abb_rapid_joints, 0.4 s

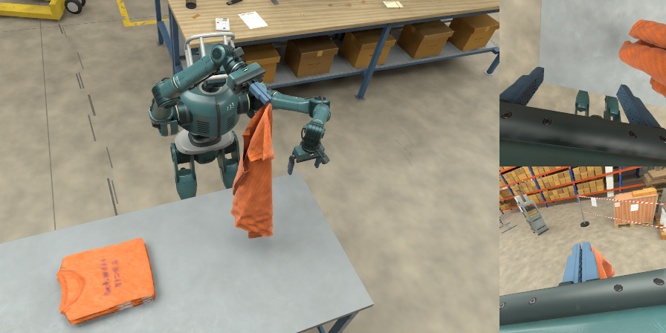R joints 146 4 -82 42 -94 65 -150, 534 8 1653, 93 34 -17, 34 -94 -1, 2. L joints 113 38 -84 75 -77 113 -139, 506 239 1224, 0 0 -100, 0 -100 0, 110. Torso joints 436. Base. Camera 1332 -424 2407, -58 30 -76, 36 93 9
T_ROB_R: MoveAbsJ [145.8,3.7,-82.2,41.8,-93.8,64.8,-149.7], vmax, fine, tool0;
T_ROB_R: g_MoveTo 1.8;
T_ROB_L: MoveAbsJ [112.7,38.0,-84.5,75.5,-76.7,112.9,-138.9], vmax, fine, tool0;
T_ROB_L: g_MoveTo 110.0;
Set_torso [435.6];
Set_base [0.0,0.0,0.0];

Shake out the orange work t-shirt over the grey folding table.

T_ROB_R: MoveAbsJ [145.9,3.7,-82.2,41.8,-93.8,64.8,-149.7], vmax, fine, tool0;
T_ROB_R: g_MoveTo 0.4;
